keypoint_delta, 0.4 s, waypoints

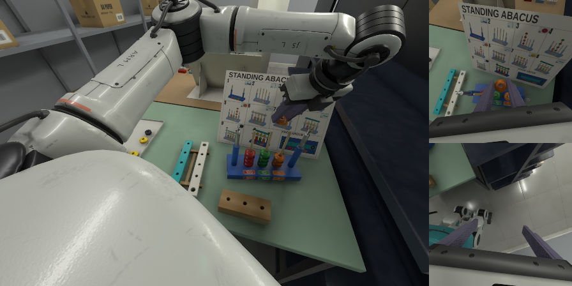R 366 206 -200, 0 100 0, 70 0 -72, 128. L 205 274 397, -10 87 49, 98 1 18, 33. Base. Head 46 44. Camera 493, 0 69 72, 100 0 0

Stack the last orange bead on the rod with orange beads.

R500500500500500500500500500 L517496497471501493537502505 B500500500
